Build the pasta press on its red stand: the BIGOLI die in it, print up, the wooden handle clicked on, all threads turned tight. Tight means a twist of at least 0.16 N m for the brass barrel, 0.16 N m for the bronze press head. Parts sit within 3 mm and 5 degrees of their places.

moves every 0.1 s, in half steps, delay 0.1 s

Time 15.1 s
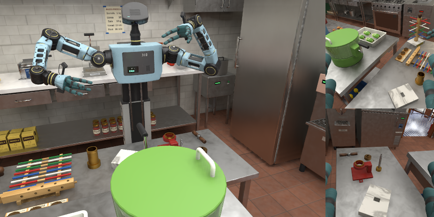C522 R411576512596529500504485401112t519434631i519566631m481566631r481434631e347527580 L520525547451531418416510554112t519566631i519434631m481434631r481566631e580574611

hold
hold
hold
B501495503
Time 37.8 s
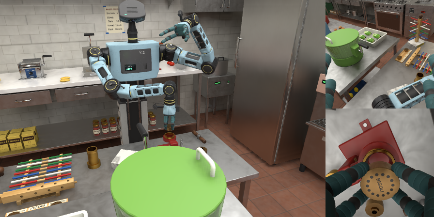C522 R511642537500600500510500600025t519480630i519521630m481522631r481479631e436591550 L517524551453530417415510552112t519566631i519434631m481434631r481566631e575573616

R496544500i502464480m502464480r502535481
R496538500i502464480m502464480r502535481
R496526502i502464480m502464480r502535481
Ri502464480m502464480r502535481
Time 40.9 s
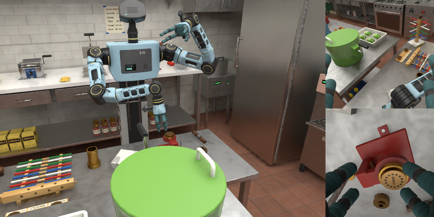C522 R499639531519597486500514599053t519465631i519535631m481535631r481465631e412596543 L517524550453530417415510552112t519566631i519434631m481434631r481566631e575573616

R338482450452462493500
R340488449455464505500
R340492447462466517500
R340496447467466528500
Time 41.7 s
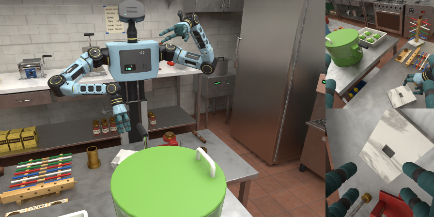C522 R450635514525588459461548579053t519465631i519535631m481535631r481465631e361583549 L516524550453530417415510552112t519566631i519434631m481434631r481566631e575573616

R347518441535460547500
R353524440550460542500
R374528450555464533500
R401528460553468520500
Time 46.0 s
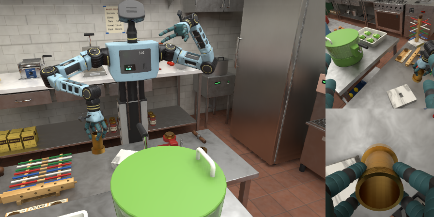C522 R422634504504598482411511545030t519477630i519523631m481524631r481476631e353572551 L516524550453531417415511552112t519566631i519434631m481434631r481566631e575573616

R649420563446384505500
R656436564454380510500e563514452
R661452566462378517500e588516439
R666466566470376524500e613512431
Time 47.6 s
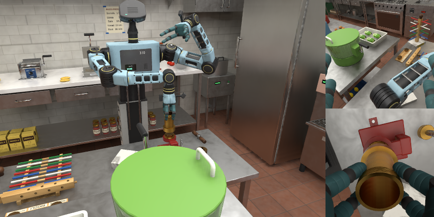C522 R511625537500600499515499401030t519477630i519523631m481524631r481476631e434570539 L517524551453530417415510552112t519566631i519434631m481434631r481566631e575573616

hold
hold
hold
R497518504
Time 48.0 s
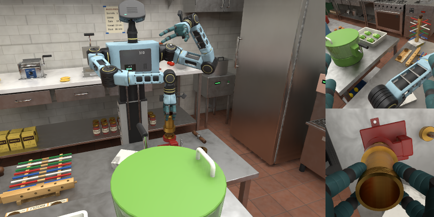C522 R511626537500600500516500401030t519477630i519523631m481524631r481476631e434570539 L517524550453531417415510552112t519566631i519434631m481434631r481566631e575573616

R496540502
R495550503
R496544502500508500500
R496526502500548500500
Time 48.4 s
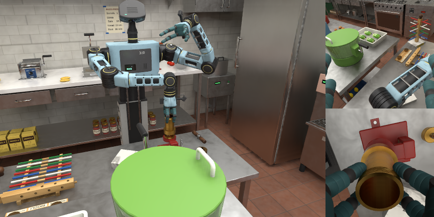C522 R511631537500600500516500401030t519477630i519523631m481524631r481476631e435572540 L517524551453530417415510552112t519566631i519434631m481434631r481566631e575573616

R496512502500594500500
R496504500500632500500
R496500502500650500500e499522507
R496500502500658500500
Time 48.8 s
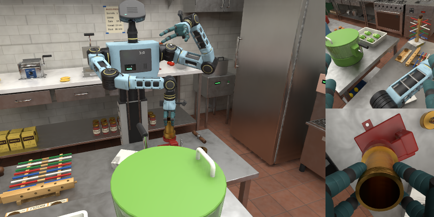C522 R511634537500600500480500402030t519477630i519523631m481524631r481476631e435574541 L517524551453530417415510552112t519566631i519434631m481434631r481566631e575573616

R497500504500660500500
R497500504500662500500
R497500504500662500500t499523491i501465482m501464481r501535482
R497500504500660500500
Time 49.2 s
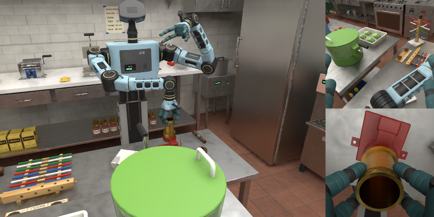C522 R511634537500600500414500449030t519477630i519523631m481524631r481476631e434577541 L517524551453530417415510552112t519566631i519434631m481434631r481566631e575573616

R497500504500660500500
R497500504500660500500
R497500504500660500500e505526513
R497500504500662500500
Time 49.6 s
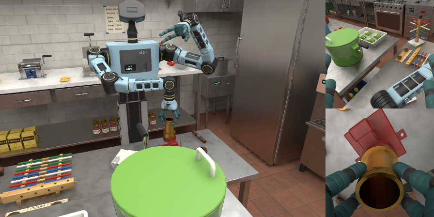C522 R511634537500600500405500531030t519477630i519523631m481524631r481476630e434580542 L517524550453530417415510552112t519566631i519434631m481434631r481566631e575573616

R499500503501662502500
R499500503501662502500
R499500503500660500500
R499500503500660500500
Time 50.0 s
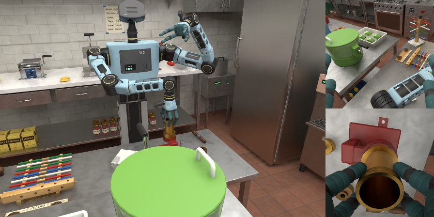C522 R511634537500600500461500592030t519477630i519523631m481524631r481476630e435583544 L517524551453530417415510552112t519566631i519434631m481434631r481566631e575573616

R499500503500660500500
R498500501501660502500
R498500501501654502500e509526522
R498500501500614500500
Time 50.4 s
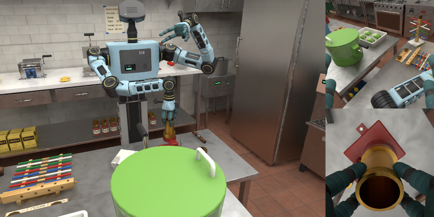C522 R511634537500600500544500590030t519477630i519523631m481523631r481476630e435587546 L517524551453531417415510552112t519566631i519434631m481434631r481566631e575573616

R498500501500568500500i501464482m501464482r501535482
Ri501464482m501464481r501535482
hold
Ri501465482m501464481r501535482
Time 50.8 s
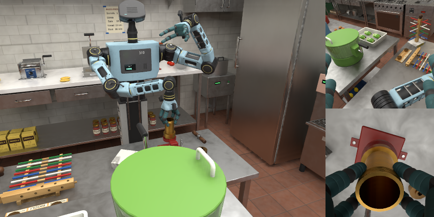C522 R511634537500600500581500559030t519477630i519523631m481523631r481476630e436589549 L517524551453530417415510552112t519566631i519434631m481434631r481566631e575573616

hold
R498504501t499517494i501472488m501472488r501528488
R498502501t500506498i500490497m500490497r500510497
R498500501t500499500i500501500m500501500r500499500
R498498501t500497500i500503500m500503500r500497500
R499498503500492500500t500496500i500505500m500505500r500496500
R499496503500452500500t500491500i500510500m500509500r500491500
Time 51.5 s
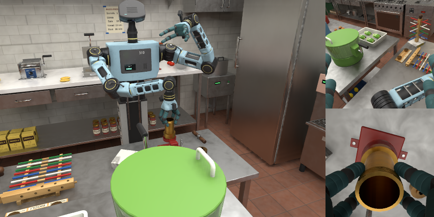C522 R511634537500600500582500558034t519475630i519525631m481526631r481473631e436589549 L517524551453530417415510552112t519566631i519434631m481434631r481566631e575573616

R497496504500406500500t499490500i500510500m500509500r500491500
R496496502500368500500t499493500i500506500m500505500r500495500
R496498502500348500500t500498500i500502500
R496498502500342500500t500501500
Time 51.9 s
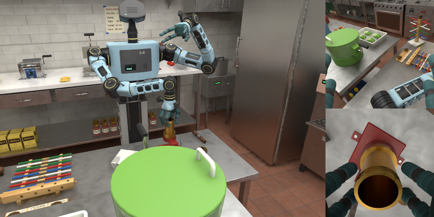C522 R511634537500600500555500583053t519465630i519534631m481534631r481466631e436587547 L517524551453530417415510552112t519566631i519434631m481434631r481566631e575573616

R496498500499338498500t500501500
R497498499501338497500t500501500
R496498502502338499500t500501500
R498498501502338499500t500500501e503482492
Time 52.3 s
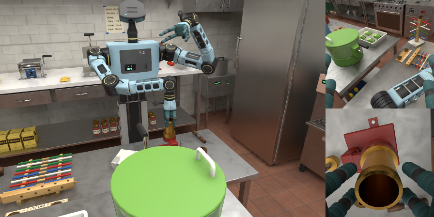C522 R511634537500600500474500597053t519466630i519534631m481534631r481465631e435583544 L517524551453530417415510552112t519566631i519434631m481434631r481566631e575573616

R496498502500338500500
R498500501499338498500
R496498502499338498500
R496498502501338497500
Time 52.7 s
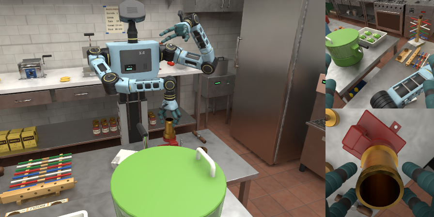C522 R511634537500600500410500544053t519466631i519534631m481534631r481465631e435580543 L517524551453530417415510552112t519566631i519434631m481434631r481566631e575573616

R496498502502338499500
R497498499500338500500
R498498501500338500500
R498498501499338498500
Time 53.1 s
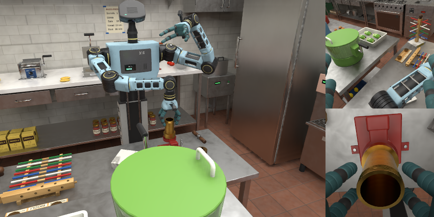C522 R511634537500600500408500461053t519466631i519534631m481534631r481465631e435577542 L517524551453530417415510552112t519566631i519434631m481434631r481566631e575573616

R496500502502338499500e499490498
R496498502502338499500
R496500502502344499500
R498498501500384500500
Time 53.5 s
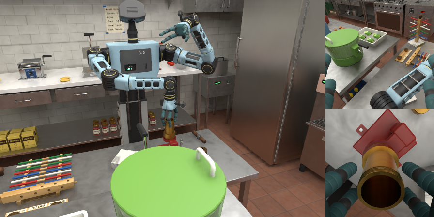C522 R511634537500600500470500405053t519466631i519534631m481534631r481465631e435575541 L517524551453530417415510552112t519566631i519434631m481434631r481566631e575573616

hold
R498498501500470500500
hold
hold
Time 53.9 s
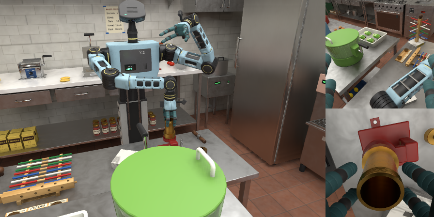C522 R511634537499600500519500402053t519466631i519534631m481534631r481465631e435573541 L517524551453530417415510552112t519566631i519434631m481434631r481566631e575573616

hold
hold
Rt500505500i500495501m500495501r500505501
Ri500495501
Rt500505500i500495500m500495500
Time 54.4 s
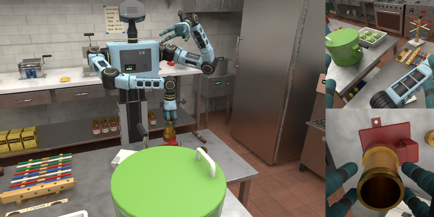C522 R511634537499600500520500402049t519468631i519533631m481532631r481467631e435573541 L517524551453530417415510552112t519566631i519434631m481434631r481566631e575573616

Rt500505500i500494500m500495500r500505500
Rt500505500i500494500m500494500r500506500
Rt500505500i500494500
Rt500506500i500494500m500500499r500506500
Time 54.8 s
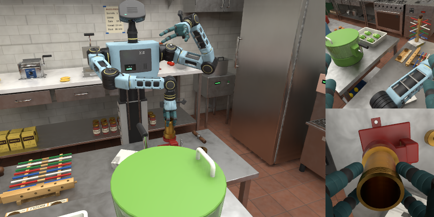C522 R511634537499600500520500402037t519474631i519526632m481528632r481473631e435573541 L517524551453530417415510552112t519566631i519434631m481434631r481566631e575573616

Rt500506500i500499500r500501500
Rt500505498i500490497m500489497r500509497
Rt500514494i500475490m500473491r500524491
Rt500517493i500469487m500468488r500529488
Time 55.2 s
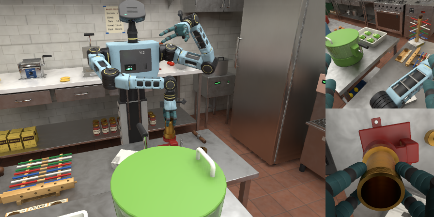C522 R511634537499600500520500402032t519477631i519525632m481527631r481475631e435573541 L517524551453530417415510552112t519566631i519434631m481434631r481566631e575573616

Ri500471488m500470489r500527489
R496498502499508498500r500528489
R496498502499548498500t499517494i500471488m500471488r500529488
R496498502499594498500i500470487m500470488
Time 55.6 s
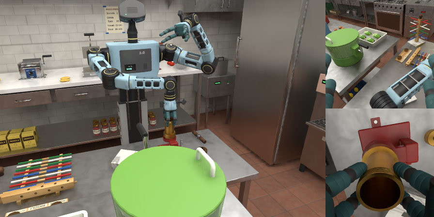C522 R511634537499600500519500402030t519478630i519524631m481525631r481476631e435573541 L517524550453530417415510552112t519566631i519434631m481434631r481566631e575573616

R496498502500632500500t499518493m500469487r500530487
R496498502500650500500t500520492i500468485m500467486r500532486
R496498502500656500500t500522491i500464482m500464483r500535483e499520507
R497498504500660500500t500523490i500463480m500462481r500537481
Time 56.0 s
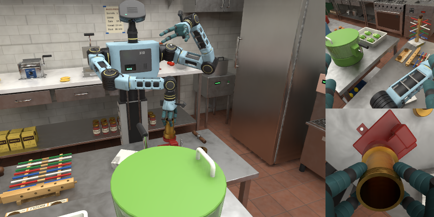C522 R511635537500600500455500411029t519478630i519524631m481525631r481476631e435575541 L517524550453530417415510552112t519566631i519434631m481434631r481566631e575573616

R497498504500660500500
R497498504498662501500
R497498504498660501500i500463481
R497498504498660501500
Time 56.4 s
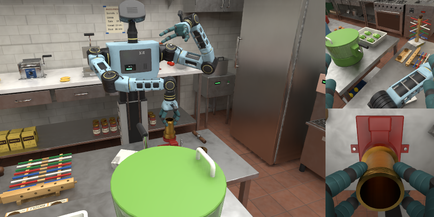C522 R511635537500600500403500475029t520478630i519523631m481524631r481476631e435578542 L517524550453531417415510552112t519566631i519434631m481434631r481566631e575573616

R497498504500660500500
R498498505500662500500e502524513
R498498505498662501500
R498498505498662501500
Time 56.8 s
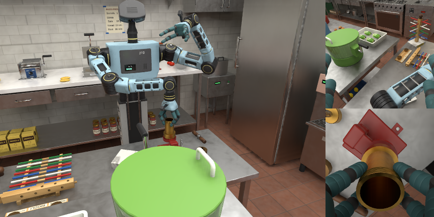C522 R511635537500600501417500556029t520478630i519523631m481524631r481476631e434580543 L517524550453531417415510552112t519566631i519434631m481434631r481566631e575573616

R498498505498660501500
R498498505500660500500
R500498504500660500500
R500498504501660502500e510524520
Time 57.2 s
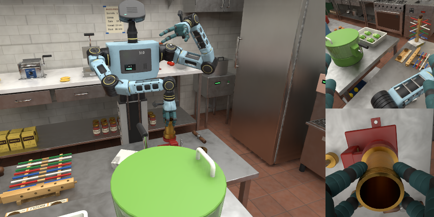C522 R511635537500600500488500599029t520478630i519523631m481524631r481476631e434584545 L517524550453531417415510552112t519566631i519434631m481434631r481566631e575573616

R500498504501660502500
R500498504501652502500
R499498503500614500500
R499498503500568500500
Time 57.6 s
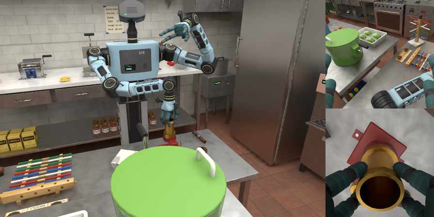C522 R511635537500600500565500576029t520478630i519523631m481524631r481476631e435588547 L517524551453531417415510552112t519566631i519434631m481434631r481566631e575573616

hold
hold
hold
Rt498522491i501463480m501463482r501537481
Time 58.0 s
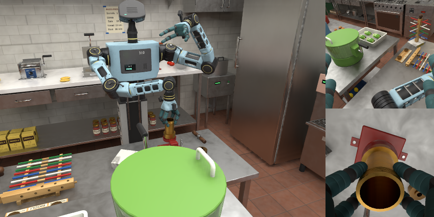C522 R511635537500600500579500561029t520478630i519523631m481524631r481476631e435589548 L517524551453530417415510552112t519566631i519434631m481434631r481566631e575573616

Rt499517494i501471487m501471488r501529488
Rt500506498i500489497m500490497r500510497
Rt500499500i500501500m500501500r500499500
Rt500497500i500503500m500503500r500497500
Rt500496500i500505500m500505500r500496500
Rt499490500i500510500m500510500r500492500
Rt499489500r500491500
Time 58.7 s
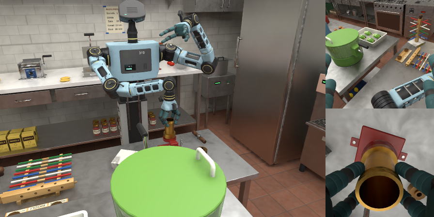C522 R511635537500600500579500561036t520474630i519526631m481527631r481472631e435589548 L517524551453530417415510552112t519566631i519434631m481434631r481566631e575573616

Rt499493501i500506500m500505500r500494500
Rt500498501i500502500m500501500r500498500
hold
Rt500501500
hold
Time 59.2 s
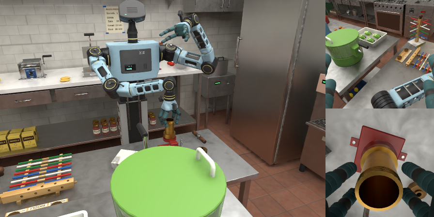C522 R511635537500600500579500561052t519465631i519534631m481534631r481465631e435589548 L517524551453530417415510552112t519566631i519434631m481434631r481566631e575573616

R498498501500492500500
R498498501500452500500
R498498501500406500500
R496498502500368500500
R496498502499348498500
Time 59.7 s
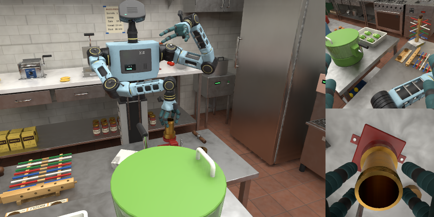C522 R511635537500600500566500575052t519466631i519534631m481534631r481465631e436588547 L517524551453530417415510552112t519566631i519434631m481434631r481566631e575573616

R496498502499342498500
R496498502501340497500e500480487
R496498502500338500500
R498498501500338500500
